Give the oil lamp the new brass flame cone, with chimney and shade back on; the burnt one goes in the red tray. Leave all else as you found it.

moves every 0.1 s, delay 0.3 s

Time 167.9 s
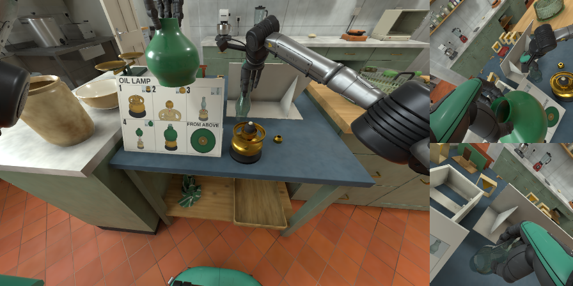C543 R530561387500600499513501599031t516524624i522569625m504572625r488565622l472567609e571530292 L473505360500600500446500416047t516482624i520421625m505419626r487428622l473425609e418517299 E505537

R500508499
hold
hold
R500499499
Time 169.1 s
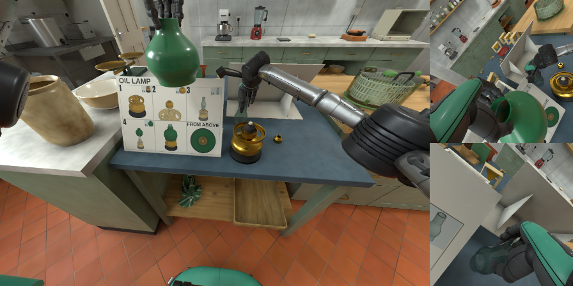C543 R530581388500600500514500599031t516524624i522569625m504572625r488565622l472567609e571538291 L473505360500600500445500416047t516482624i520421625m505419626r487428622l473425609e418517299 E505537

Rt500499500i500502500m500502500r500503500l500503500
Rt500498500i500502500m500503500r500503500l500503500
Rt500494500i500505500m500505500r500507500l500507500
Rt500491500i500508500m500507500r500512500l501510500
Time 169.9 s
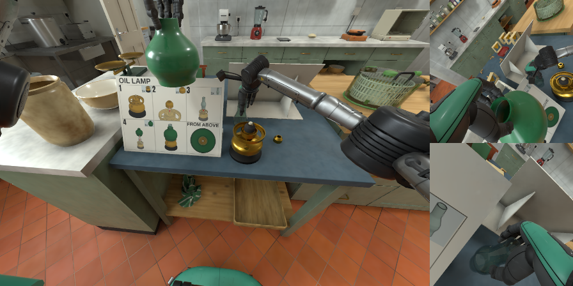C543 R530582389500600500514500599047t516516624i522577626m504579626r488574622l472576609e571540291 L473505360500600500445500416047t516482624i520421625m505419626r487428622l473425609e418517299 E505537

R500486499t500501500 Lt502460486i500525495m500517496
R500472500
R500460499
R500452496e497482501
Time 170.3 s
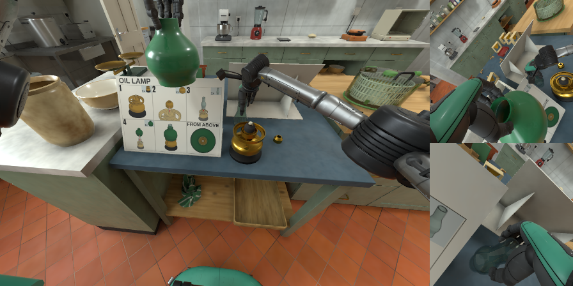C543 R530581388500600500514500599051t515514624i521580626m504580626r488580622l472582609e571539291 L473505360500600500445500416047t516482624i520421625m505419626r487428622l473425609e418517299 E505537

R500452491500499500500
R501461480500497500500
R502474467500495500500
R503488455499493500500
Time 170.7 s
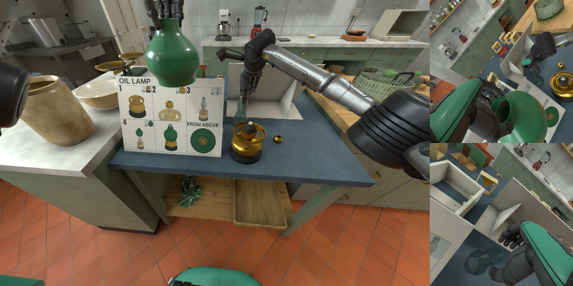C543 R530565388500600500514500599051t515514624i521580626m504580626r488580622l472582609e571533292 L473505360500600500445500416047t516482624i521421626m504419626r487428622l473425609e418517299 E505537

R503497448499491500500
R503505445499491500500
R503510448499491500500
R502519459498493500500
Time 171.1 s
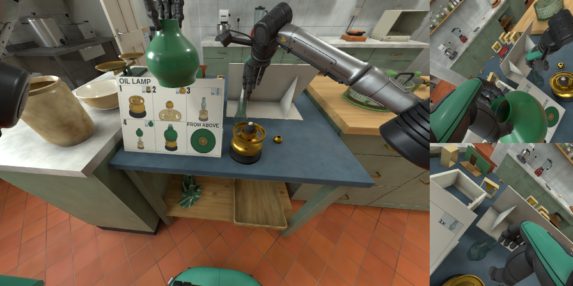C543 R531555374500600501506499600051t515514624i521580626m504580626r488580622l472582609e581531288 L473505360500600500445500416047t516482624i521421626m504419626r487428622l473425609e418517299 E505537

R501527472498495500500
R500527486
R500519494
R500510498
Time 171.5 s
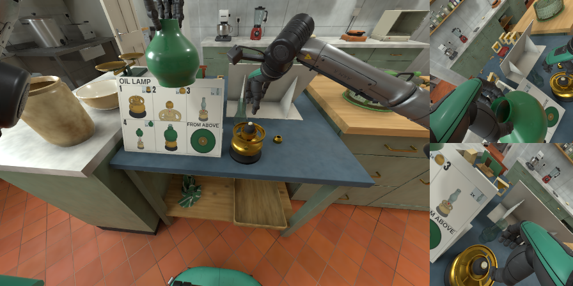C543 R531559357501600501496499600051t515514624i521580626m504580626r488580622l472582609e596535280 L473505360500600500445500416047t516482624i521421626m504419626r487428622l473425609e417517299 E505537

hold
hold
hold
R500505500
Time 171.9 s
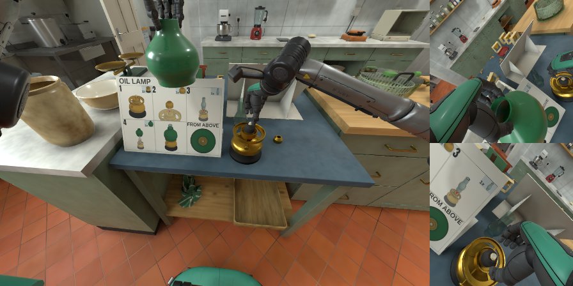C543 R531567353501600500494500600051t515514624i521580626m504580626r488580622l472582609e599539278 L473505360500600500445500416047t516482624i521421626m504419626r487428622l473425609e418517299 E505537

R500511501
R500520500
R500525500t500503500i500497500m500497500r500497500l500496500
R500523499t500505500i500495500m500494500r500495500l500494500
R500516499t500505500i500495500r500495500l500494500
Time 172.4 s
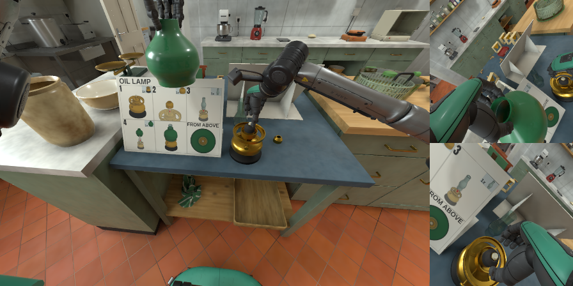C543 R531569353501600500494500600051t515514624i521580626m504580626r488580622l472582609e599540278 L473505360500600500445500416047t516482624i521421626m504419626r487428622l473425609e418517299 E505537

Rt500504500i500494500m500494500r500495500l500494500
R500502500t500504500i500494500m500494500r500495500l500494500
Rt500504500i500494500m500494500r500495500l500495500
Rt500504500i500494500m500499500r500495500l500495500
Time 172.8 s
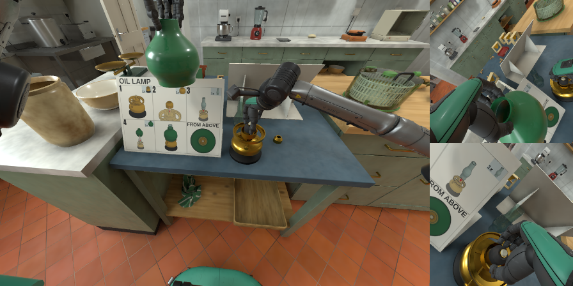C543 R531578353501600500494500600042t515518624i521575626m504574626r488576622l472576609e599544277 L473505360500600500445500416047t516482624i521421626m504419626r487428622l473425609e417517299 E505537

Rt500499500i500496500r500495500l500495500
Rt500507499i500496499m500496499r500494500l500496500
R500498499t501514497i500493498m500494498
R500493499t501513497i500494498
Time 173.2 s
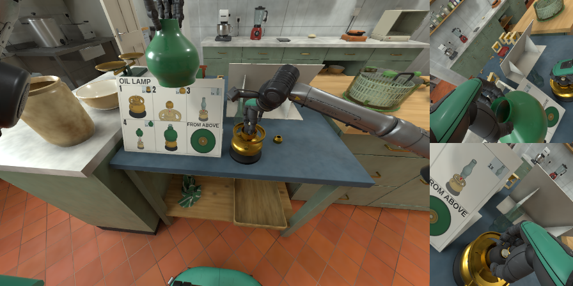C543 R531579353500600500494500600034t515521625i521569626m504570626r488569622l472569609e599544277 L473505360500600500445500416047t516482624i521421626m504419626r487428622l473425609e418517299 E505537

R500485499t501514497i500493498m501494498
R500475499t501513497
R500467499
R503468498i499493498m500494498
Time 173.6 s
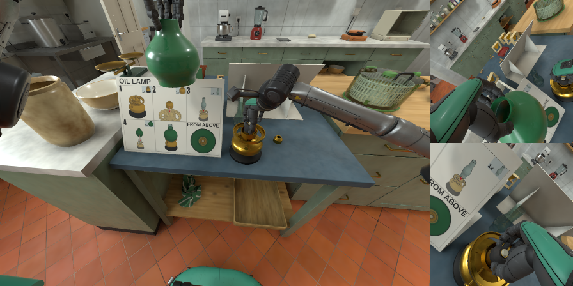C543 R531578353500600500494500600032t515523624i521568626m503570626r488564622l472565609e599543277 L473505360500600500445500416047t516482624i521421626m504419626r487428622l473425609e418517299 E505537

R509474497e502493499
R520489495500502500500
R531505493500503501500
R541519490500503501500
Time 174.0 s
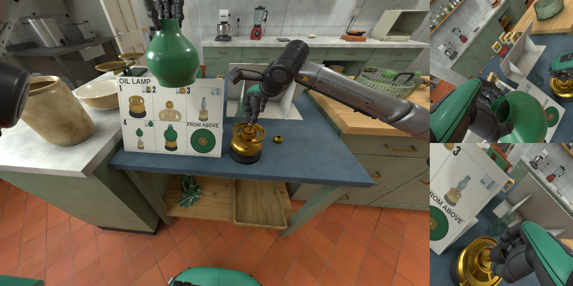C543 R532567353500600500494500600031t516523624i521568625m504570626r488563622l472565609e599539278 L473505360500600500445500416047t516482624i521421626m504419626r487428622l473425609e418517299 E505537

R547527488500503500500
R546533488499504500500
R542538490499504500500
R535545492500503500500
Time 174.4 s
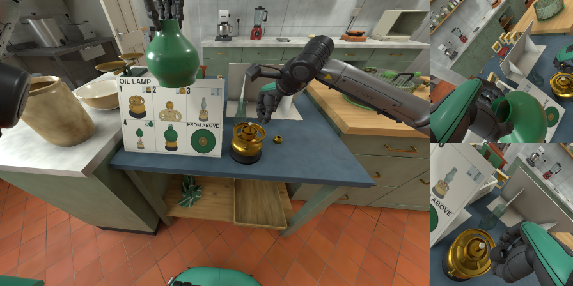C543 R541566351500600500497500600031t516523624i521568625m504570626r488563622l472565609e606540271 L473506360500600500445500416047t516482624i521421626m504419626r487428622l473425609e418517299 E505537

R528550493500502500500
R518551495t500514497i500492498
R511546497500501500500t500513497
R505535498t500514497
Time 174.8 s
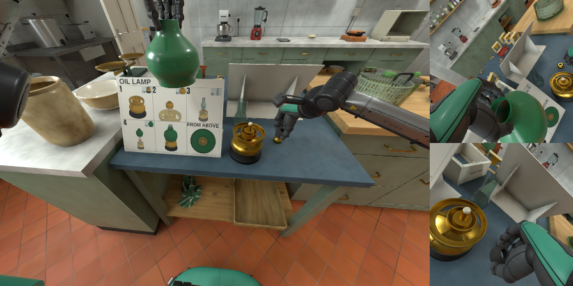C543 R560583346500600500502500600031t516523624i521568625m504570626r488563622l472565609e616545258 L473506360500600500445500416047t516482624i521421626m504419626r487428622l473425609e417517299 E505537

R502522499t500516496i499491498m500493498
R500510499t500514497i499492498m500494498
Rt500513497i499493498
hold
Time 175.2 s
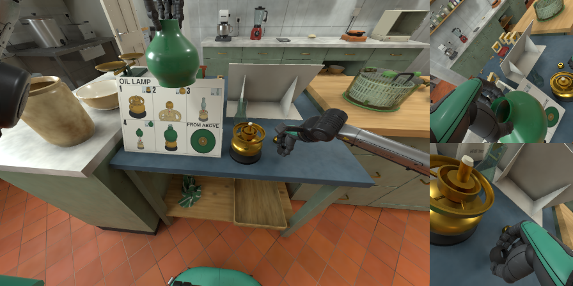C543 R565602344500600500503500600031t516523624i521568625m504570626r488563622l472565609e617549252 L473506360500600500445500416047t516482624i521421626m504419626r487428622l473425609e417517299 E505537

R500499500 Lt501460486i498525494m501517495r502502500
hold
hold
R500504499
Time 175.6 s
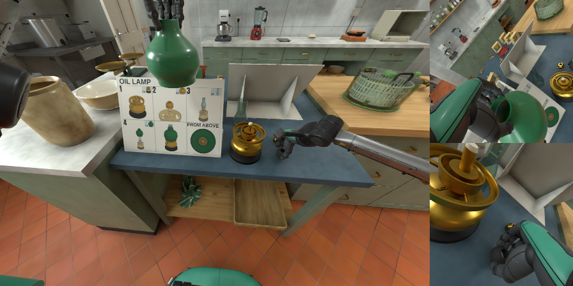C543 R566605344500600500503500600031t515523624i521568625m503570626r488563622l472565609e617550252 L473506360500600500445500416047t516482624i521421626m504419626r487428622l473425609e417517299 E505537

R500508499
R500512499
R500511500t500510498i500495499m501496499
R500508500t500503500i500498500m500499500
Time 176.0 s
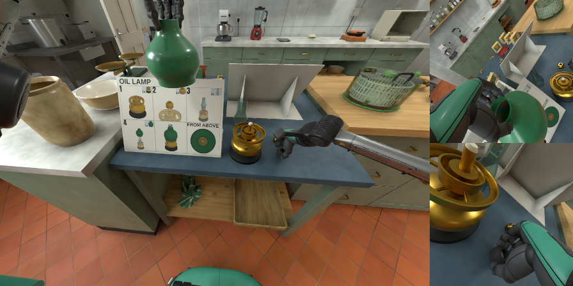C543 R566605344500600500503500600031t515523624i521568625m503570626r488563622l472565609e617550252 L473506360500600500445500416047t515482624i521421625m504419626r488427622l473425609e417517299 E505537

Rt500499500i500501500m500501500r500501500l500501500
Rt500499500i500501500m500501500r500502500l500502500
R500500499t500499500i500502500m500502500r500503500l500503500
Rt500498500i500502500m500502500r500503500l500503500
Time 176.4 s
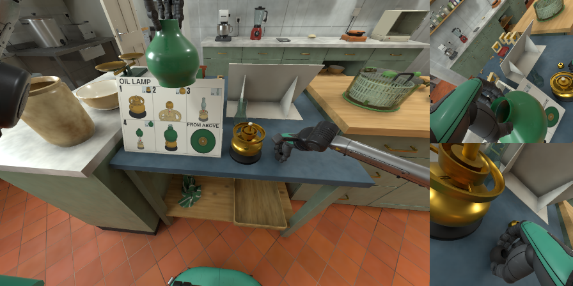C543 R566609345500600500503500600032t515522624i521569625m504570626r488563622l472565609e617552252 L473506360500600500445500416047t515482624i521421625m504419626r488427622l473425609e417517299 E505537

Rt500495500i500506500m500506500r500507500l500507500
Rt500494500i500508500m500507500r500512500l500514500
Rr500512500
hold
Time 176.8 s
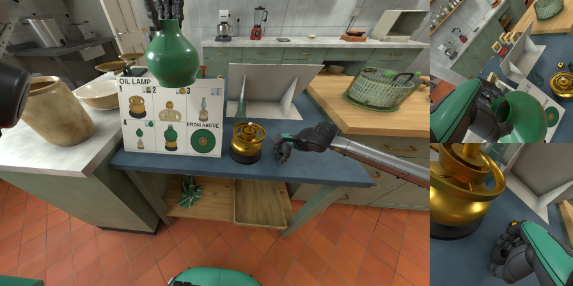C543 R566610344500600500503500600038t515520624i521571625m504573626r488567622l472569609e617552252 L473506360500600500445500416047t515482624i521421625m504419626r488427622l473425609e417517299 E505537

hold
R500493499i500501500
R500484500
R500471500 Lt503460486r501502499
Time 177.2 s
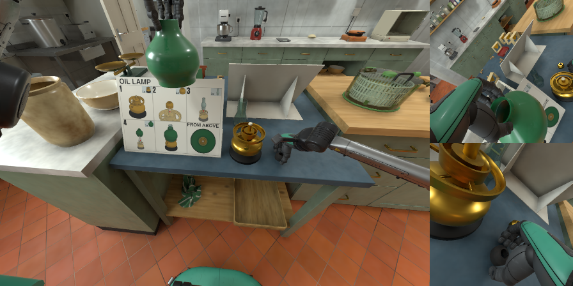C543 R566610344500600500503500600050t515515624i521579625m503579626r488580622l472582609e617552252 L473506360500600500445500416047t515482624i521421625m504419626r488427622l473425609e417517299 E505537

R500463502
R502466512
R505476524500501500500 Lm500517495r501505499
R509487538
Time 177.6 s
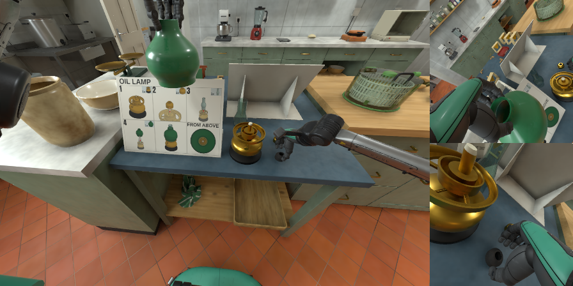C543 R565604344500600500503500600050t515514624i521579625m503579626r488580622l472582609e617550252 L473506360500600500445500416047t515482624i521421625m504419626r488428622l473425609e417517299 E505537

R510495547500501500500
R509504545 Lr501502500
R508510536501501499500
R505514521
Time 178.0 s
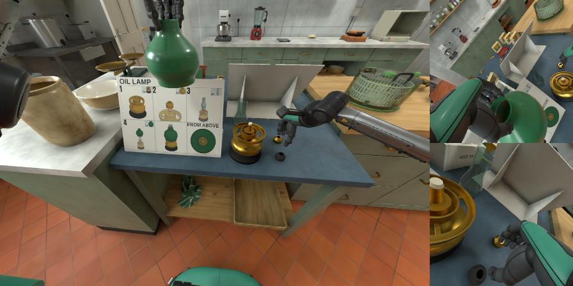C543 R568593356500600499504501600050t515514624i521579625m503579626r488580622l472582609e614548258 L473506360500600500445500416047t516483624i521421625m504420625r488428621l473425609e417517299 E505537

R502514509
R501510502
hold
hold
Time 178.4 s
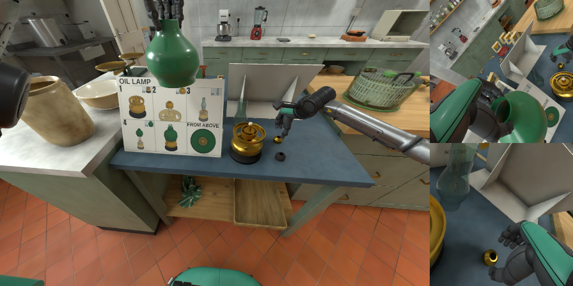C543 R571598369500600499505501600050t515514624i521579625m503579626r488580622l472582609e607550267 L473506360500600500446500416047t516483624i521421625m504420625r488428622l473425609e418517299 E505537

hold
R501504500
R501510500
R501519500
R501523500t500503500i500497500m501496499r500497500l501496500
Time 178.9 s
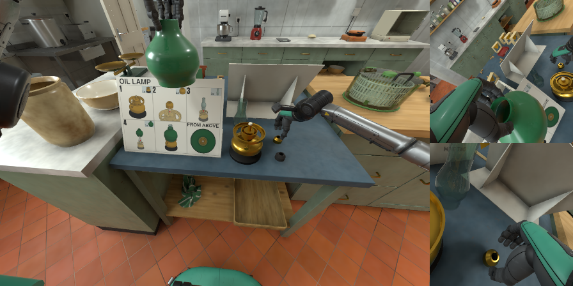C543 R571599369500600500505500600050t515514624i521579625m503579626r488580622l472582609e607551268 L473506360500600500445500416047t516483624i521421625m504420625r488428622l473425609e417517299 E505537

R501521500t500505500i500495500m501494499r500495500l501494500
R500515500t500505500i500495500m500494500r500495500l500494500
Rt500504500i500495500m500495500r500495500l500495500
R500502499t500504500i500495500m500495500r500495500l500495500
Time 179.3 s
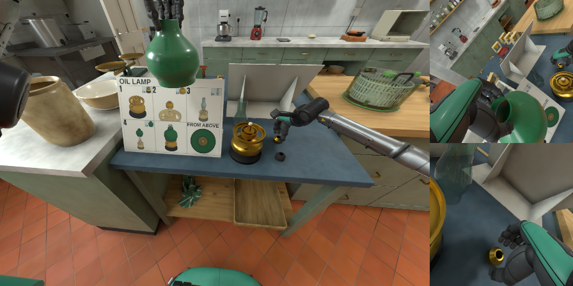C543 R572606369500600500505500600049t515515624i521579625m504578626r488580622l472581609e606553268 L473506360500600500445500416047t516483624i521421625m504420625r488428622l473425609e417517299 E505537

Rt500504500i500495500m500495500r500495500l500495500
Rt500504500i500495500m500498500r500495500l500495500
Rt500499500i500497500m500501500r500494500l500495500
Rt500507499i500497499m500498499r500495500
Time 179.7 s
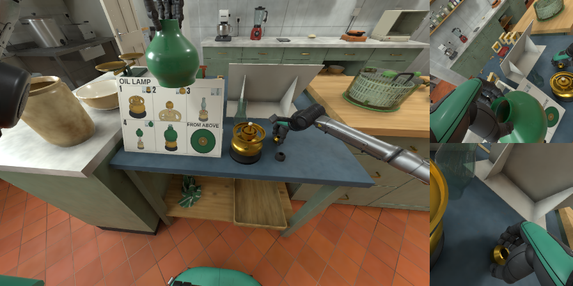C543 R572610369500600500505500600036t515520624i521572625m504571625r488573622l473573609e605554268 L473506360500600500445500416047t516483624i521421625m504420625r488428622l473425609e417517299 E505537

R500499500t501515496i500493498m500495498
R500494500t501516497
R500487500t500513497
R499474499 Lt501460486r500501500
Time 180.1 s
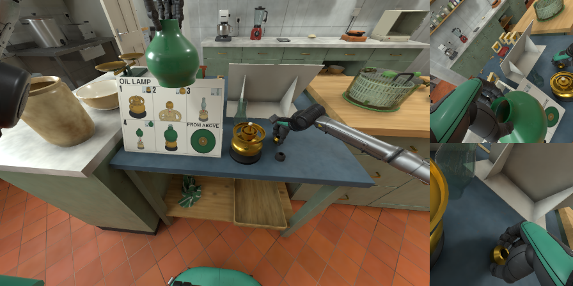C543 R572610369500600500505500600035t515520625i521569626m504570625r488566622l472567609e605554268 L473506360500600500445500416047t516483624i521421625m504420625r488428622l473425609e417517299 E505537

R496463498m500495499
R492454496t501513497i499493498
R486450494500499500500t501512498
R479452491500498500500t501512497m501494498
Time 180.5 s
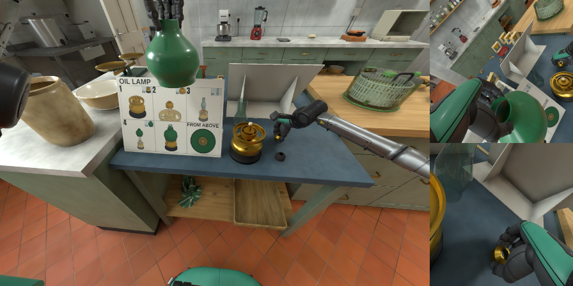C543 R572605369500600500505500600031t515523624i521569625m504570625r488565622l472567609e606552267 L473506360500600500445500416047t516483624i520421625m504420625r488428622l473425609e417517299 E505537

R472456488499497500500t501515497i500492498
R466461485499497500500t501517496i500491498m500493498
R461466483500497500500t501518496m500493498
R458472482500497500500t501519495i499489498m500491498r500498500l500498500
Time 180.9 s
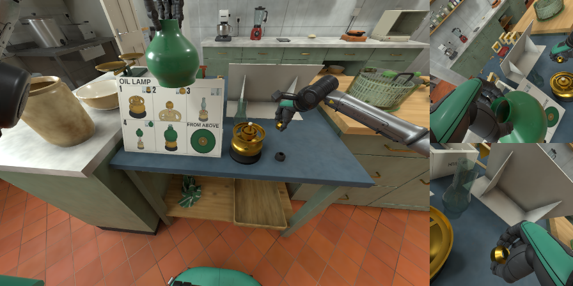C543 R568589368500600500505500600031t515523624i521569625m504570625r488565622l472567609e607546269 L473506360500600500445500416047t515482624i520421625m503419625r487428622l473425609e417517299 E505537

R456475481499496500500
R457478481499496500500
R460481483500496500500
R468490486500497501500
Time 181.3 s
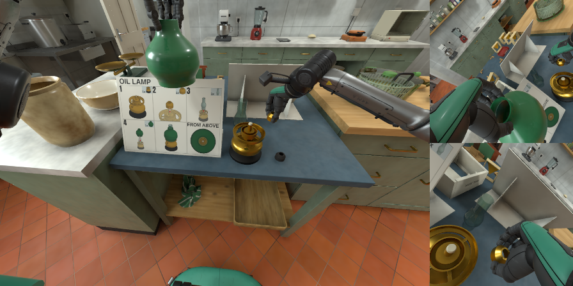C543 R551572361500600501500499600031t515524624i521569625m504570626r488564622l472566609e604542272 L473506360500600500445500416047t515482624i520421625m503419625r487428622l473425609e417517299 E505537

R476499490
R487508494499499500500t501516496i500490497m501492497
R494511497t500512498i500492498m501493498
R499508499
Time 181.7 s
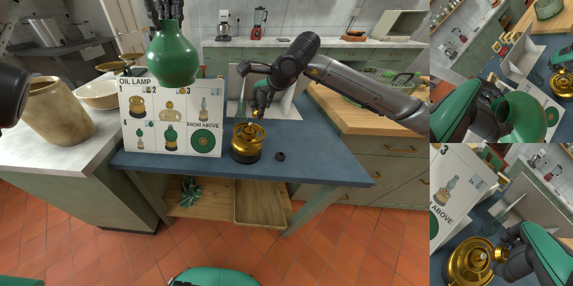C543 R535565355500600500495500600030t515524624i521568626m503570626r488563622l472565609e600539277 L473506360500600500445500416047t515482624i520421625m503419625r487428622l473425609e418517299 E505537

Rt500513497i499493498
Rt501514497
hold
R500500500
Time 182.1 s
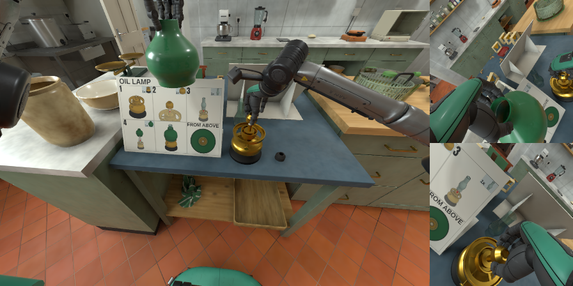C543 R531569353500600500494500600031t515523625i521568625m504570626r488563622l472565609e598541278 L473506360500600500445500416047t515482624i520421625m503419625r487428622l473425609e417517299 E505537

R500506501
R499512501
R500518500
R500520500
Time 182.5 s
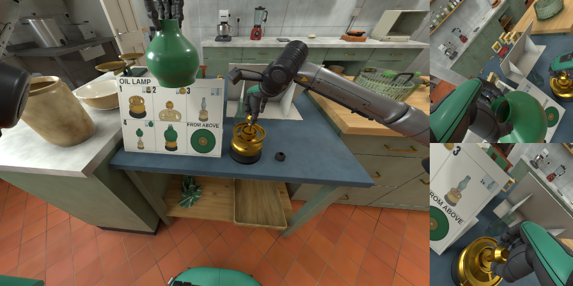C543 R531569353500600500494500600031t515523625i521568625m504569626r488563622l472565609e598541278 L473506360500600500445500416047t515482624i520421625m503419625r487428622l473425609e417517299 E505537

R500518500
R500514499t501511498i500495499m500495499
R500509499t500504500i500498500m500498500
R500504499t500499500i500501500m500501500r500501500l500501500
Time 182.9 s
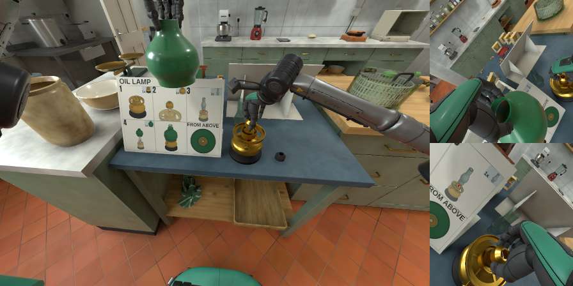C543 R531575354500600499494501600031t515523625i521568625m504569626r488563622l472565609e598543277 L473506360500600500445500416047t515482624i520421625m503419625r487428622l473425609e417517299 E505537

Rt500499500i500501500m500501500r500502500l500502500
Rt500498500i500502500m500502500r500503500l500503500
Rt500498500i500502500m500502500r500503500l500503500
R500500500t500495500i500505500m500506500r500507500l500507500
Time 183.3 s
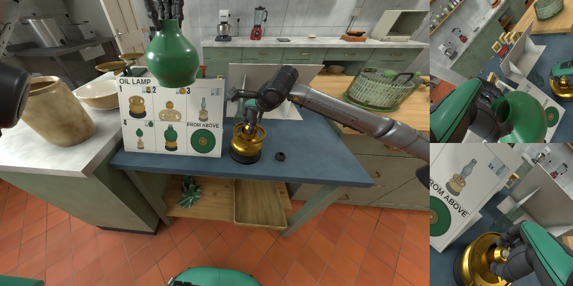C543 R531579354500600500494500600033t515521625i521569626m504570626r488563622l472565609e599545277 L473506360500600500445500416047t515482624i520421625m503419625r487428622l473425609e417517299 E505537

Rt500493500i500508500m500508500r500515500l500512500
Rt500495500i500507500m500507499r500512500l501511500
Rm500505499l500508500
Rm500501500 Lt500460486m502517496
